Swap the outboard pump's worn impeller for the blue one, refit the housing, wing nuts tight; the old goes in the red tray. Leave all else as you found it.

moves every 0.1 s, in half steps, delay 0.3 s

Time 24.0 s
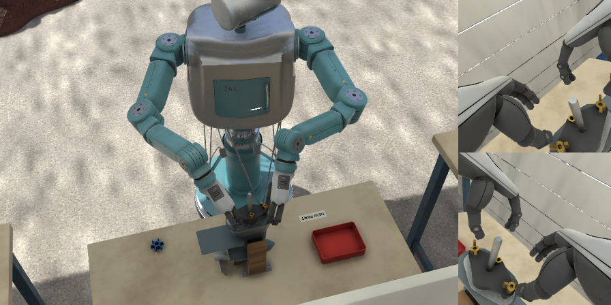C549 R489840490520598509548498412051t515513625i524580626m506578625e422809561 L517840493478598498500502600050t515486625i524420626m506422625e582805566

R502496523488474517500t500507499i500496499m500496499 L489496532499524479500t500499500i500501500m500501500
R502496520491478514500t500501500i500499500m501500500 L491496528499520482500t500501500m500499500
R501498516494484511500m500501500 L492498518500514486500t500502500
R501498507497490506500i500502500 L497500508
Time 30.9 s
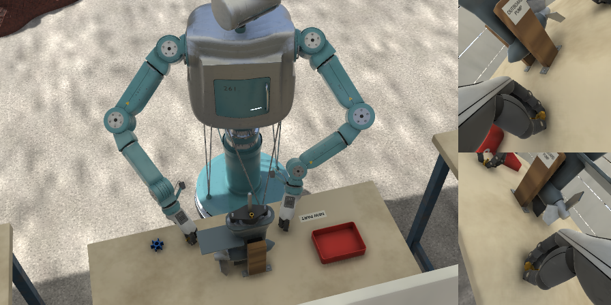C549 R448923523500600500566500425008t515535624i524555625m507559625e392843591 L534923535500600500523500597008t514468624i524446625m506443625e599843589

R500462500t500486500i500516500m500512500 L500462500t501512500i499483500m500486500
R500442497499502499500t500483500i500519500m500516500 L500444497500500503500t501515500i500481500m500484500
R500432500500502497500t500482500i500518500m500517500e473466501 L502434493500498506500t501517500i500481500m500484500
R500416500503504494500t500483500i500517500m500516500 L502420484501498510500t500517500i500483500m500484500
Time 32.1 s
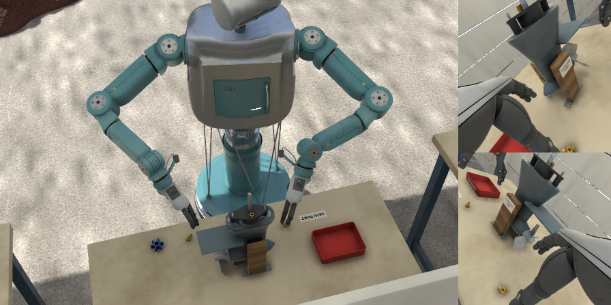C549 R448883523511599504559497419096t515489623i524603625m507604626e381827593 L535885527479598503518501598096t515511623i524398625m506396625e610826588

R499392499507508490500 L505400470505496523500
R503394497506510489500 L505400470504496521500
R507394493507510487500 L502400470504496521500
R519398488509512486500 L504402472504496521500e502466496
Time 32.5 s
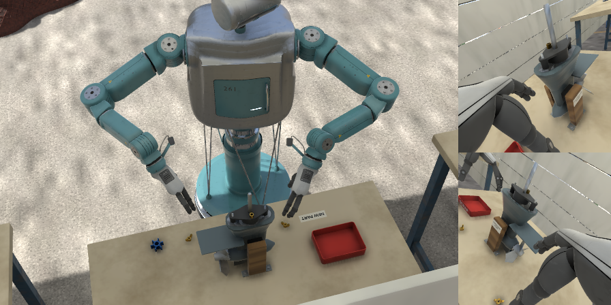C549 R448861523520598508553496415096t515488623i524604625m507605625e377819593 L535864521464593504515501599096t515512623i524394624m506394625e613817588

R534406478509514483500 L504406472504496521500e500468494
R557428467510516482500e535480453 L502422476502496517500e497476494
R575454459512516480500 L500444483502498514500
R586484454510514482500 L502468490
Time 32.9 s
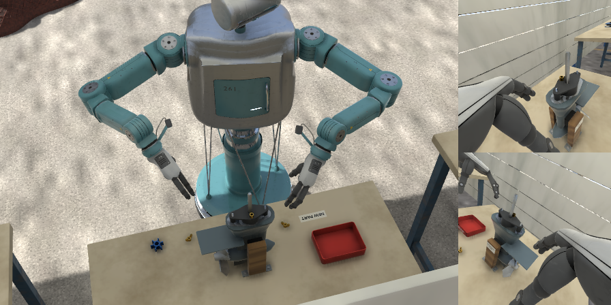C549 R451839521530595511545496411096t515488623i524604625m507605625e378813590 L535843515450586506512500599096t515512623i524394624m506394625e614810588

R590510453507514485500
R589530451506512486500
R587542453505510487500
R586548454503510489500
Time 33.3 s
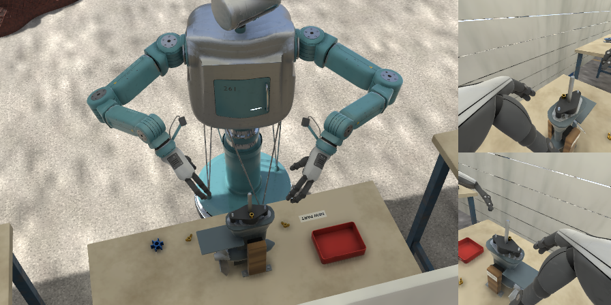C549 R467831513543589514535498406096t515488623i524604625m507605625e388811579 L535832512443582506511500599096t515512623i524394624m506394625e614807587

R583546457503510489500
R567540463503508492500e557516476
R549530473502506493500
R527516485
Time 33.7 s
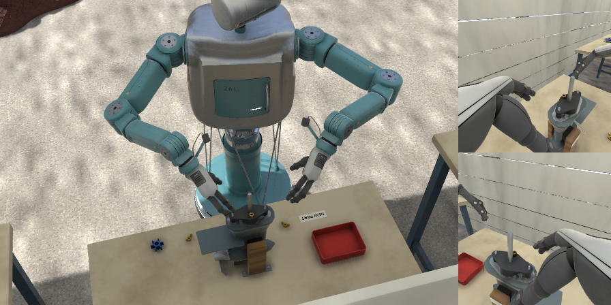C549 R486839503552584514528499404096t515488623i524604625m507605625e402816570 L535832512443582506511500599096t515512623i524394624m506394625e614807587

hold
R499500499500502500500
hold
R500500500
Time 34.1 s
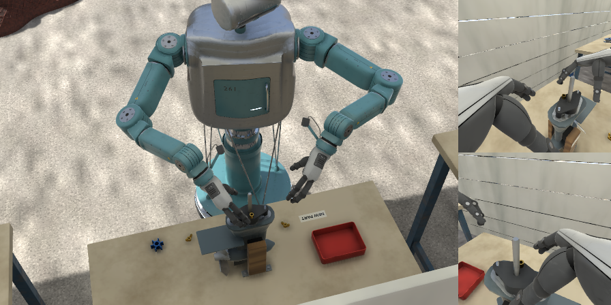C549 R495844498556582514525500403096t515488623i524604625m507605625e412819566 L535833512443582506511500599096t515512623i524394624m506394625e614807587

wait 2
Li499500500m500502500
Li497500500m499520499
Li494500500m498544486
Li493500500m499555462
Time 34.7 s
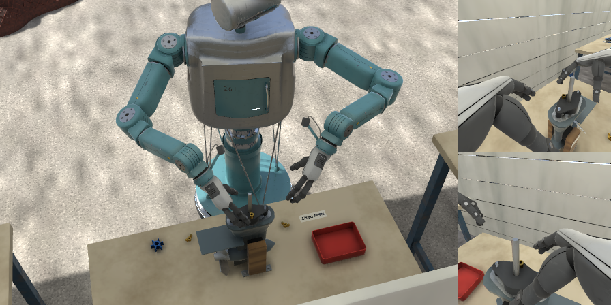C549 R495844498556582514524500403096t515488623i524604625m507605625e411819566 L535833512443582506511500599096t515512623i524394624m506394625e614807587

Lm501541456
Lm501518468
hold
Lm500501494
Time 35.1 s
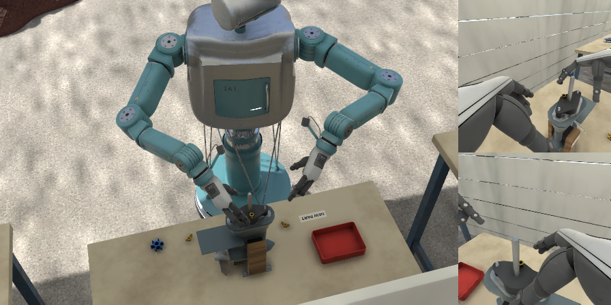C549 R495844498556582514524500403096t515488623i524604625m507605625e411819566 L535833512443582506511500599076t515512623i517394624m505447600e614807587

Rt500503501i500499500 Lm500500496
R507510502t500508501i500495501m500495500
R517524503i500496500
R525538506t500506500m500495500
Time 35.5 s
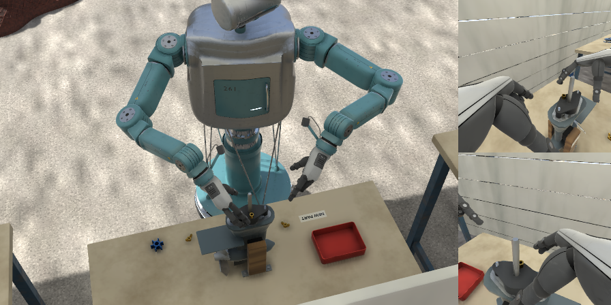C549 R495844498556582514524500403096t515489623i524604625m507605625e411819566 L535833512443582506511500599071t515512623i516396624m506457577e614807587

R530540508t500504500m500495500
R524536508t500505500m500495500
R520528506t500505500i500506498m500495500
R511518503t500505500i500508498m500495500
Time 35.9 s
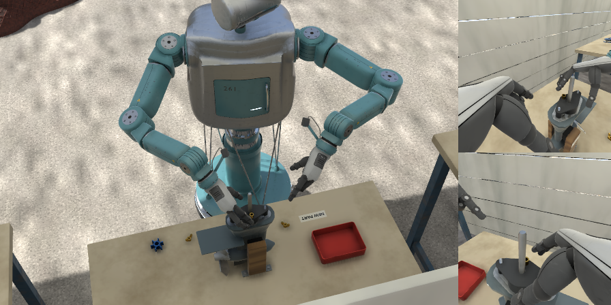C549 R499849499556582514524500403085t515497624i523596627m507599625e413821566 L535833512443582506511500599071t515512623i516396624m506456575e614807587

R506508500t500505500m500495500
Rt500505500m500495500
Rt500505500m500495500
Rt500505500m500495500
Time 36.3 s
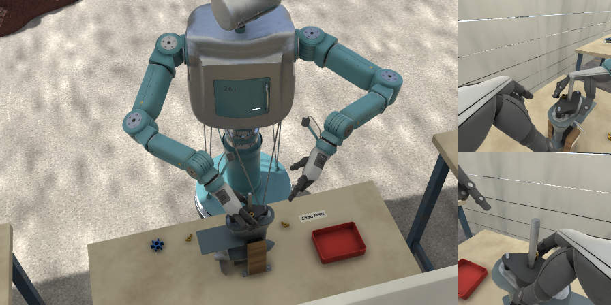C549 R502854500556582514524500403078t515504624i523601626m507592625e416824566 L535833512443582506511500599071t515512623i516396624m506456575e614807587

Rt500504500m500495500
Rt500504500m500495500
Rt500504500m500495500
Rt500504500m500495500
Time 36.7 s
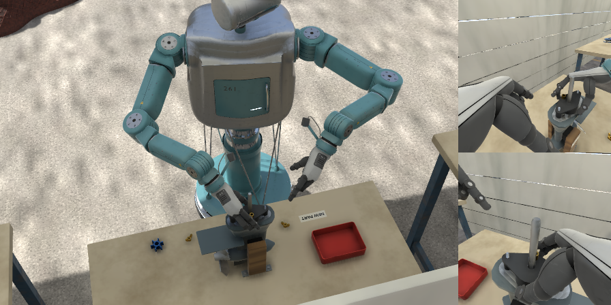C549 R502854500556582514524500403071t515509624i523603625m507587625e416824566 L535833512443582506511500599071t515512623i516396624m506456575e614807587

Rm500495500
Rt500506500i500497501m500496499
Rt501521497i500489503m500490498
Rt503535492i499482504m499483496
Rt503537490i499482503m499481495
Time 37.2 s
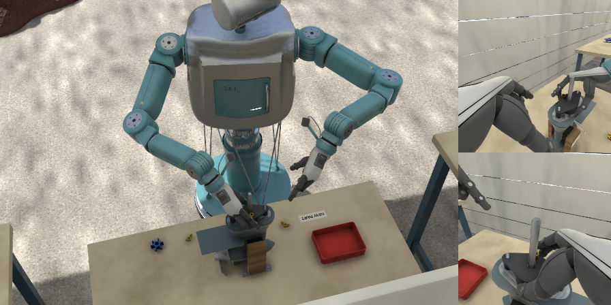C549 R502854500556582514524500403065t515512624i523603625m507581626e416824566 L535833512443582506511500599071t515512623i516396624m506456575e614807587

Rt503536489i499486501m499478494
Rt502536489m500476493
Ri500495499
hold
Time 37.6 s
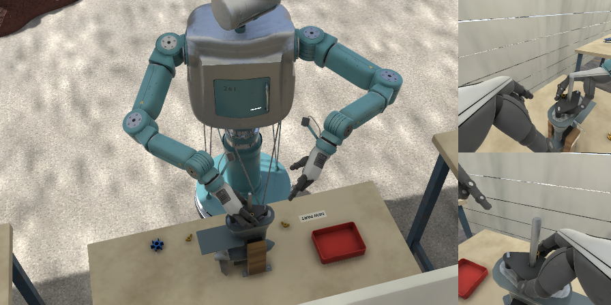C549 R502854500556582514524500403052t516517624i523586629m506582625e416824566 L535832512443582506511500599071t515512623i516396624m506456575e614807587

Ri500498500
hold
hold
R500498497 Li499502500
R500486497 Lt500494501i499507501
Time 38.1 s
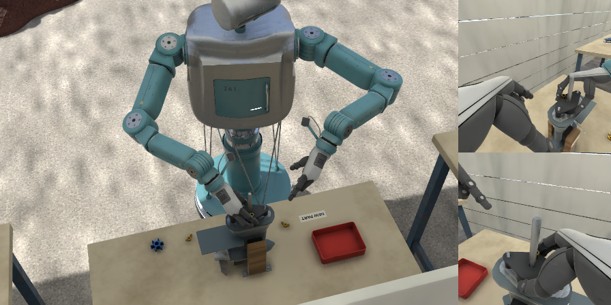C549 R502854500556582514524500403051t516517624i523583628m506582625e416824566 L535832512443582506511500599071t515512623i516396624m506456575e614807587

R500470497 Lt500489502i499511501
R500448497 Lt500488501i500508500
R499430496 Lt500497501i500497499
R499420496e500454489 Lt500493500i500501500m500500498
R500416494 L496502498500498500500t500497499i500501499m501500500
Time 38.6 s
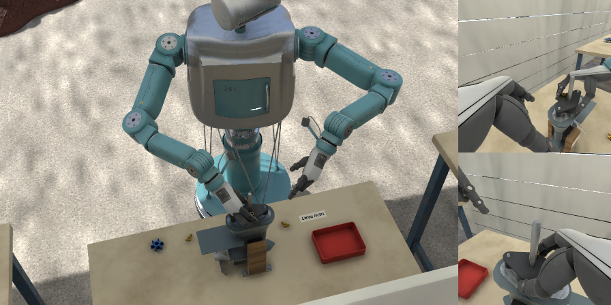C549 R502852500556582514524500403051t516517624i523583629m506582625e416823566 L535833512443582506511500599061t515507624i515405627m506456575e614807587

R499414496 L480512491500492500500t500499499i500502499
R499414496 L459524483500484500500t500500499i500501499m500500501
R496416496 L440536474500476500500t500494500i500504500m500500499
R489422497 L426542471500472500500t500498500i500501500m499500500
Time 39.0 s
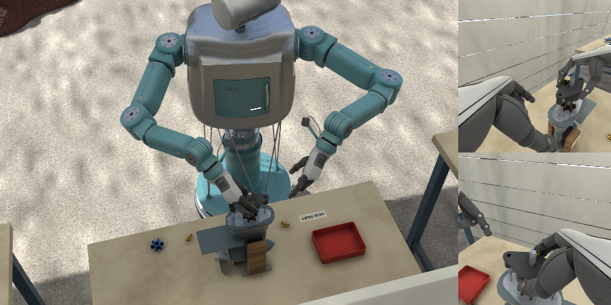C549 R502837500556582514524500403051t516517624i523583629m506582626e416816564 L535832512443582506510500599050t515498625i515408626m506456574e613807587

R458440493500504500500t500534489i500495500m499474492 L420544468500470500500
R425464485500508500500 L423544468500470500500t500502500
R401490481500510500500e440496521 L434536474500474500500e437518463
R394508482500510500500e436504525 L452526482499480501500m501500500
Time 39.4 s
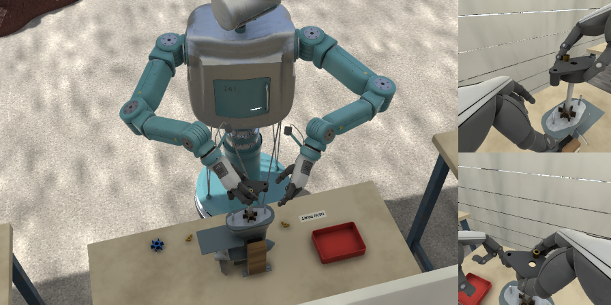C549 R500819500556582514524500403051t516518624i523585628m506583626e416806563 L521840506443582496493500600047t515495624i515410625m506456574e602811577

R392516482500512500500e437510530 L476512490
R392518482500512500500e444512531 L492504497499496499500
R392516482500512500500e448506530 L500500500
R392520482500512500500 L501500501500500500500
